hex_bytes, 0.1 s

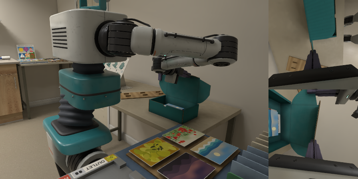R 299 177 1004, 70 29 65, 21 -96 19, 2. L 179 236 1192, 0 100 1, -74 1 -68, 2. Base. Camera 415, 1 26 97, 100 -2 0

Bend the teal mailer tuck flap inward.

80082C7978EC806809C43800800800800800800FFF800800800
